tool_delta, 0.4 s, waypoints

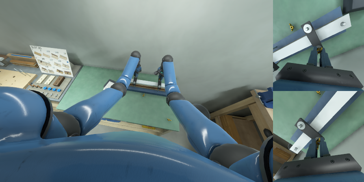R 230 691 540, 0 100 0, -68 0 74, 14. L -6 689 585, 0 100 0, -67 0 74, 14. Base. Camera 854, 0 86 51, 100 0 0

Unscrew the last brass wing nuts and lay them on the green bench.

R504486471500500497486 L514486467500500495486 B500500500
